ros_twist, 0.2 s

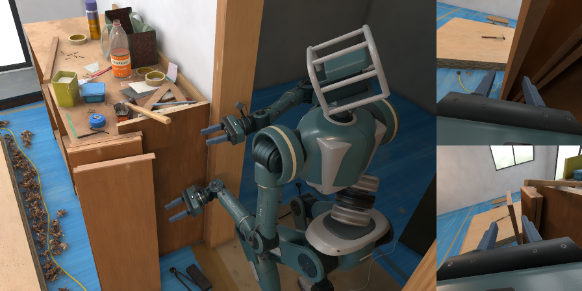R 298 319 878, 17 97 -15, 98 -18 0, 50. L 309 463 540, 15 91 -38, 99 -17 -1, 56. Camera -620 843 1691, 66 -41 -63, -49 -87 6

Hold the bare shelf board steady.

finished: true
